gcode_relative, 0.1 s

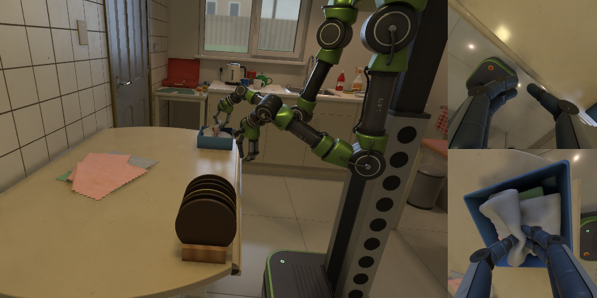R 552 -489 888, 22 -3 -98, -97 13 -22, 0, tips 0 -11 145, 12 5 147, -12 5 147. L 421 64 934, 8 -11 -99, 61 -78 13, 14, tips 0 16 145, 12 -15 147, -12 -15 147. Base. Camera 471 1049 1342, 3 -93 -36, -100 -6 6

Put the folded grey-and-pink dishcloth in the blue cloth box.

T1 G91 G1 X-2.3 Y0.5 Z-1.9 A0.0 B0.0 C-0.5 S0.0
T2 G91 G1 X0.0 Y0.0 Z0.0 A0.0 B0.0 C0.0 S14.2
